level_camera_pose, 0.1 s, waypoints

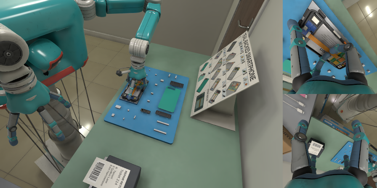R -230 368 256, 0 100 0, 59 0 81, 126, tips 0 -73 123, 72 0 123, 0 72 123, -72 0 123. L 9 561 609, -2 100 -4, -94 0 34, 4, tips 0 8 111, 89 0 115, 0 -9 112, -90 0 113. Camera 592, 4 70 71, 100 -6 0
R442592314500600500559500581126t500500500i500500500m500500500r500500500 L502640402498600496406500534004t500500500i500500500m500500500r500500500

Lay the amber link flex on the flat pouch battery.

L502641403499600496406500534000t500498499i504500496m500502498
